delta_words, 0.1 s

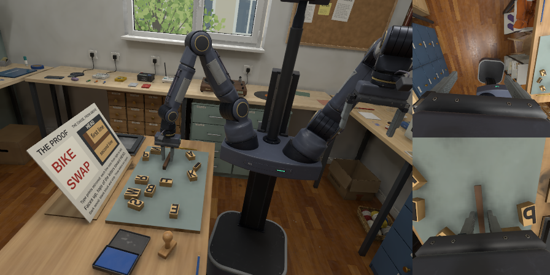R -128 629 998, 0 100 0, -99 0 11, 28. L 464 252 628, 0 100 0, -96 0 28, 110. Base. Camera 667, 4 45 89, 100 -8 0

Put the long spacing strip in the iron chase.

R right 0 close 18 L right 0 tipaway 0 B500500500
